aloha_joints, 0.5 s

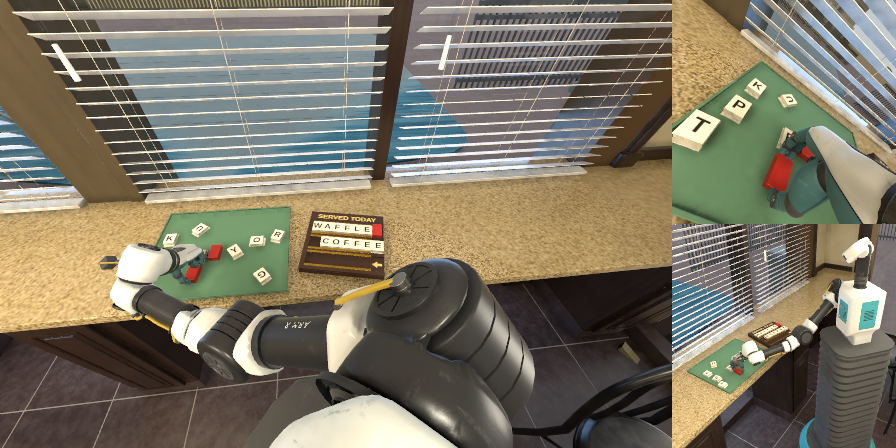R joints 43 -12 42 -44 -71 72, 630 -185 29, 0 0 -100, 57 -82 0, 47, tips 15 17 124, 24 79 125, 7 79 125, -10 40 63, -21 39 57. Torso joints 442. Base. Head -56 46. Camera 38 -69 677, 39 -58 -72, -83 -56 0
[0.744, -0.217, 0.725, -0.770, -1.233, 1.258, 0.49, 0.015, 0.017, 0.124, 0.024, 0.079, 0.125, 0.007, 0.079, 0.125, -0.010, 0.040, 0.063, -0.021, 0.039, 0.057, 0.442, 0.000, 0.000, 0.000, -0.978, 0.800]

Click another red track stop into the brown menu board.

[0.701, -0.223, 0.933, -0.734, -1.325, 1.097, 0.33, 0.016, 0.037, 0.120, 0.023, 0.067, 0.123, 0.005, 0.068, 0.122, -0.010, 0.040, 0.058, -0.021, 0.040, 0.053, 0.442, 0.000, 0.000, 0.000, -0.975, 0.800]
